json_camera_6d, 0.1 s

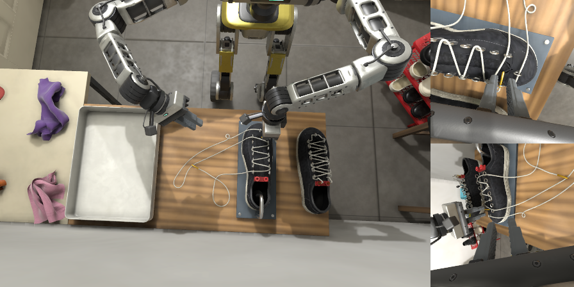R -59 -58 828, 70 39 60, -71 33 62, 20. L 170 -33 928, 0 39 92, 5 -92 39, 16. Base. Camera 1866, -1 -18 -98
{"right": {"position": [-0.059, -0.058, 0.828], "rotation": [-0.044, 0.861, -0.506, -0.712, 0.328, 0.621], "gripper": 0.020}, "left": {"position": [0.170, -0.033, 0.928], "rotation": [-0.999, -0.043, 0.021, 0.048, -0.921, 0.386], "gripper": 0.016}, "base": [0.000, 0.000, 0.000]}

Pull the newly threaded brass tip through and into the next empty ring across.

{"right": {"position": [-0.059, -0.058, 0.828], "rotation": [-0.045, 0.861, -0.507, -0.712, 0.328, 0.621], "gripper": 0.020}, "left": {"position": [0.167, -0.028, 0.939], "rotation": [-0.999, -0.043, 0.021, 0.047, -0.921, 0.386], "gripper": 0.016}, "base": [0.000, 0.000, 0.000]}
